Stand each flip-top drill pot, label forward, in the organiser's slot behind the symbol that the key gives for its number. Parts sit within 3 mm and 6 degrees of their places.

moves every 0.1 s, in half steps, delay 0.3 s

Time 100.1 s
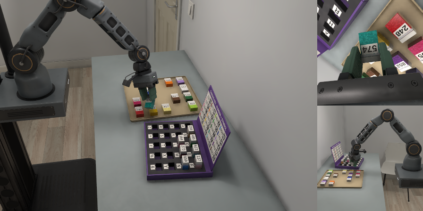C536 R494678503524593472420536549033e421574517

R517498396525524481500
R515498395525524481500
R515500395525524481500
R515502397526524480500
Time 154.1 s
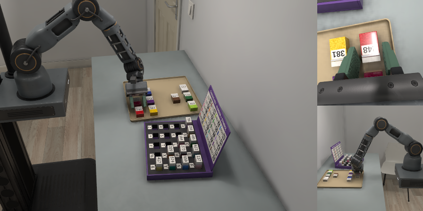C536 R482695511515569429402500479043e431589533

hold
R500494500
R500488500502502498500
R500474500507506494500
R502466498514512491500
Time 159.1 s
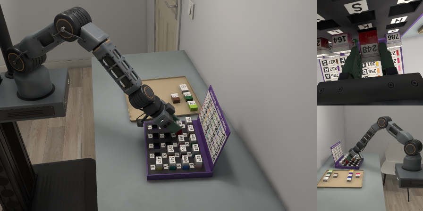C536 R522683466568573506491500600033e430591488

R498514500
R498514500
R498512500
R498512500
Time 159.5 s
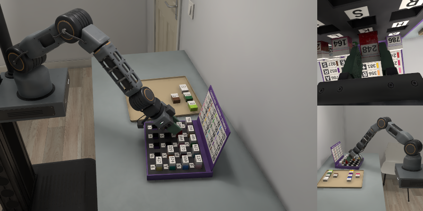C536 R522685466568573506491500600033e431592487

R498512500
R498512500
hold
hold
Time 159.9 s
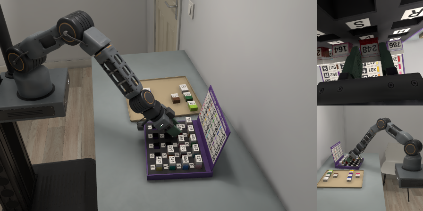C536 R522688466568573506491499600033e432594487

hold
R498500500500500500510
hold
hold
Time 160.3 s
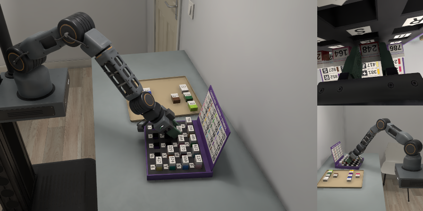C536 R522689466568573506491499600033e432595487

hold
hold
hold
R498498500
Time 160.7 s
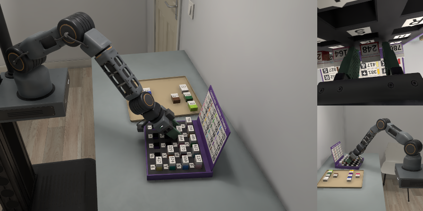C536 R522689466568573506491499600043e432595487

R496494499
R487488499498498502500
R477480499493496506500
R471476500488490509500
R474480503482482514500
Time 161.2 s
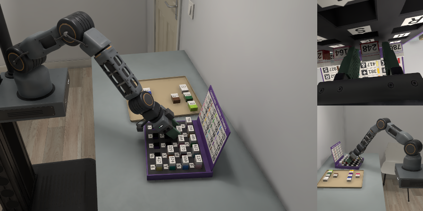C536 R521689466568573506491500600043e432594487

R480490510477478517500
R485498524474476520500
R485502536474476520500
R485502546474476520500
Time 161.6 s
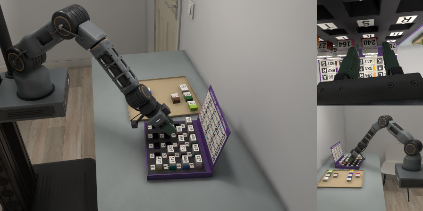C536 R516684466562579505482509598043e429589488

R481502557474474520500
R479502568474474520500
R477502574474476520500
R477502576474476520500
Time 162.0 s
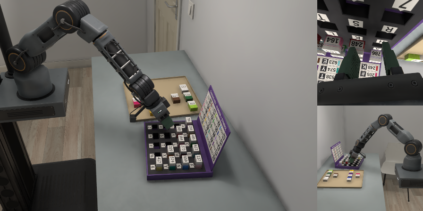C536 R513685474550587498463523590043e428585494

R477502576474476520500
R477502576474476520500
R477500576474476520500
R477500576474476520500
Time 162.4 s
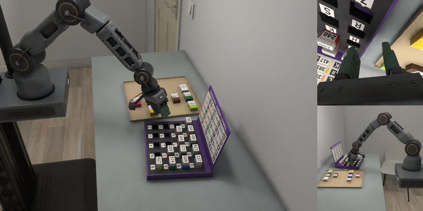C536 R508685490538592489444533576043e428582503

R477502576476476521500
R479502576476476521500
R479500576474476520500
R477500576474474520500
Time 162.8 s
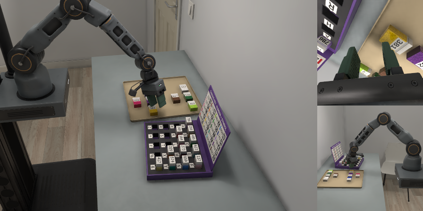C536 R503685506528593477427537558043e428581514

R477500576475476519500
R477500576475476519500
R479498576474476520500
R479498576474476520500
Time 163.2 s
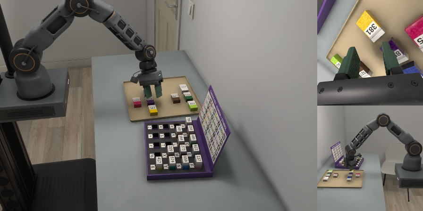C536 R498685522520591463413534536043e428582525

R482500571475476519500
R484500563475476519500
R486500552474476520500
R488502541474476520500
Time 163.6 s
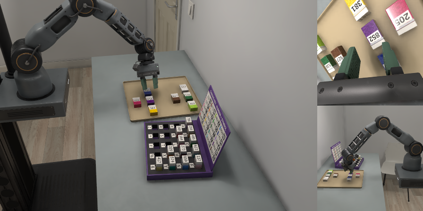C536 R494685538515585449405526515043e428586537

R492508528475476519500
R495514515475476519500
R497514507479480517500
R500510502486486511500
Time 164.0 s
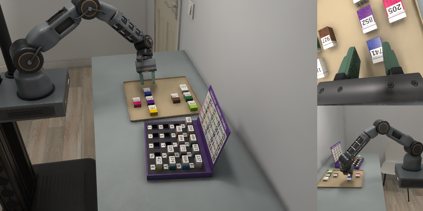C536 R491685549514576436401513494043e428592547

R500506500491492506500
hold
hold
hold
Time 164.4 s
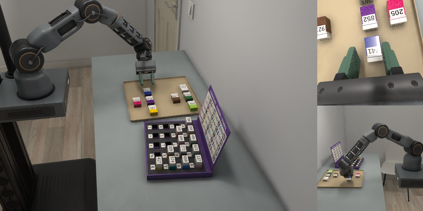C536 R490688550515569429402501480043e429598551

R498516498502500500500
R494532499
R494538499502500500500
R496530501502498500486
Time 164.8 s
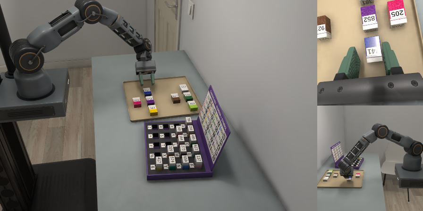C536 R490688550515568428402500479043e430599552

R500518500
R500508500
hold
hold
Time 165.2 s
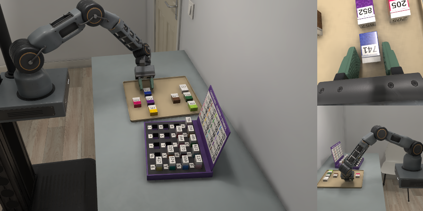C536 R489695550516569429402500479043e431602553

hold
hold
hold
hold
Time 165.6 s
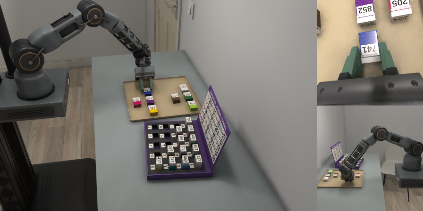C536 R489696550516569429402500479033e431603553

R500494500500502502500
R500486500502502502500
R500472500507506505500
R498458498514510509500
R499454496521514514500
R499460494526518517500
R501474487530522516500
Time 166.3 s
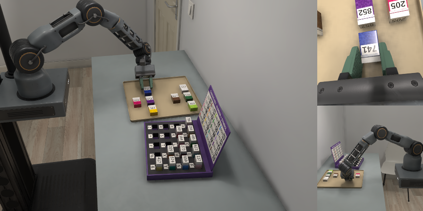C536 R489693550513570430402499481033e430600552

R504486481532522514500
R507490474533520511500
R508490468533520510500
R511490463534522507500
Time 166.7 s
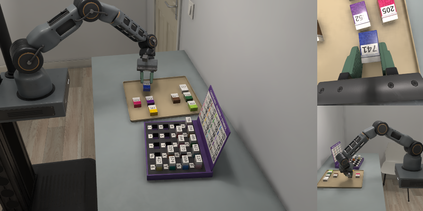C536 R489685549497582444401491492033e430594545

R514490458534522505500
R515488454533522501500
R516488452533524499500
R516490452532524497500
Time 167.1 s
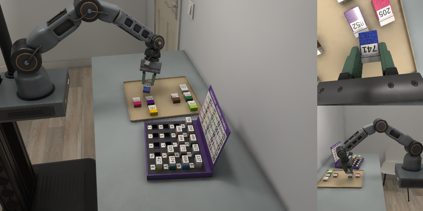C536 R491683542483593467401484504033e432591535

R519490453531524493500
R519492453531524491500
R518490451529526490500
R520492451528528488500
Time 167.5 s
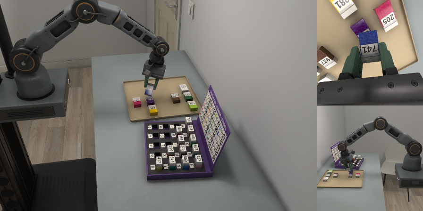C536 R494680533480598493403481516033e433588524

R520494451526528486500
R520496451523528485500
R522494450523528483500
R522494448521530481500
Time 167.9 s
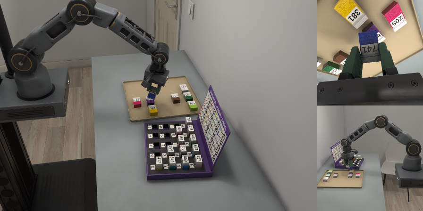C536 R498679523488598517406483531033e432586514

R522496448519532482500
R522500448517532482500
R523500446514532481500
R523500446512534481500
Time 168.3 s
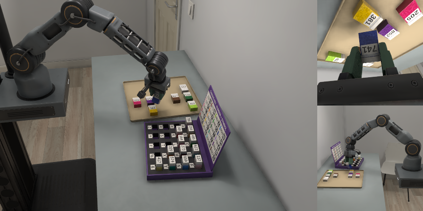C536 R503678512505594534413487547033e431585505

R523500446510534481500
R521502446507536482500
R521504445505536485500
R520504449505536485500
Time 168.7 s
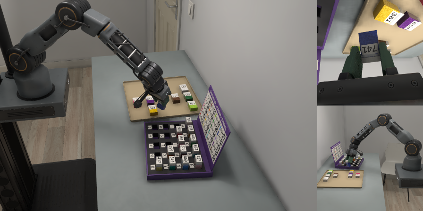C536 R508677501527587541425492566033e429584498

R519506453503538485500
R516504458501540485500
R513502465501538487500
R514506470500538490500
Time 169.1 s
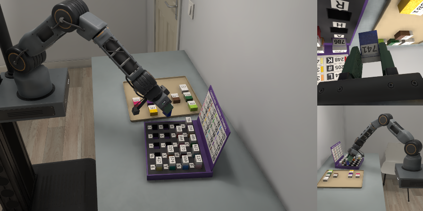C536 R513678489547581536443496582033e427585493

R516510478500538492500
R518514486499536494500
R517516492499530496500
R511514496500520498500
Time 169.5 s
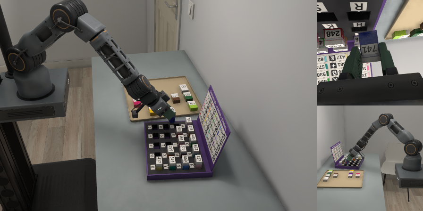C536 R516679482562576521469499595033e427584493

R508506498500512498500
R504502499
hold
hold
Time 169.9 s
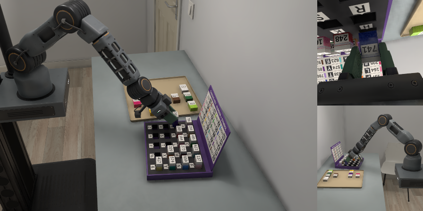C536 R519682479567574507490500599033e429586494

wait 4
R502500502
R504502501
R507504503
R506506501
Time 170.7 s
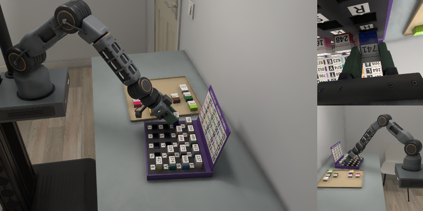C536 R519683479568573505492501600033e429586495

R504508501
R502508500
R502510500
R500512500
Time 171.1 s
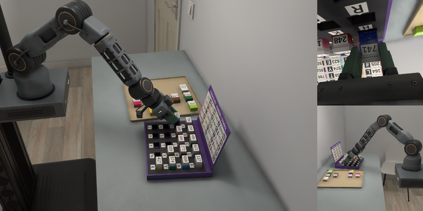C536 R521683480568573505492501600033e430587495

R498514500
R498512500
R498512498
R498512498
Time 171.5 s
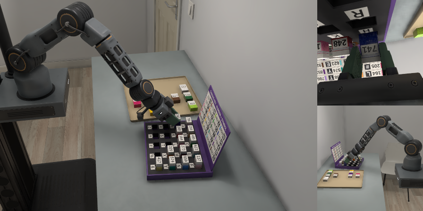C536 R521685480568573505492501600033e431588494

R498512500
R498512500
R498510500
R498504500
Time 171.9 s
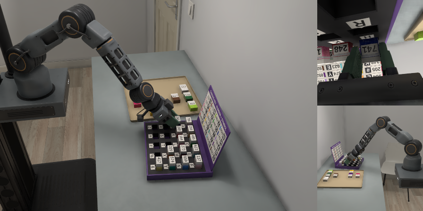C536 R521688479568573505492501600033e432590494

hold
hold
R498500500500500500510
hold
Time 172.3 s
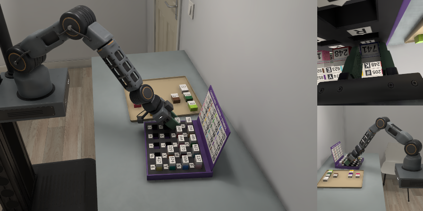C536 R521690479568573505492501600033e433591494

hold
hold
R498498500
R494494501
R488488501500498500500
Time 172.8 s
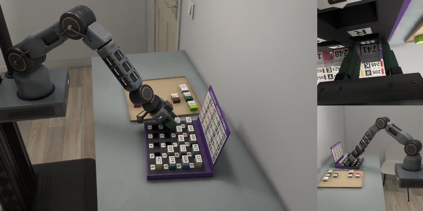C536 R521690479568573505492501600043e433591494

R479480498500494500500
R473476499500486498500
R476478503499476496500
R483486508499466496500
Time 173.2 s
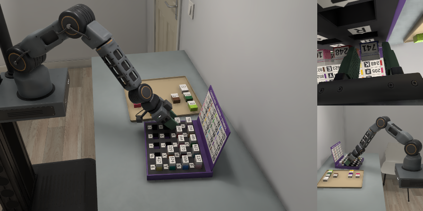C536 R520688480568573505491501600043e432590494

R490494512498462498500
R493498518498460498500
R493500524496460499500
R490502529496460501500
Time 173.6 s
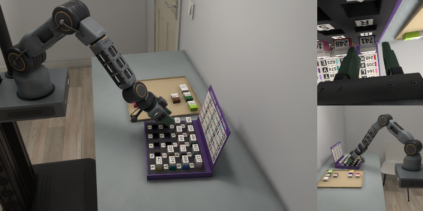C536 R515684480568572516475502597043e428586492

R489500535496460503500
R486500540495460505500
R487500544493460508500
R487502548491460508500
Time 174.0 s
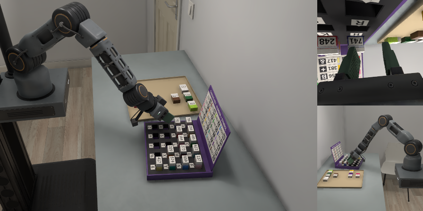C536 R513684485561572533449505586043e428587490

R489502547490462510500
R489502547488462511500
R491502547488464511500
R493502546486466513500
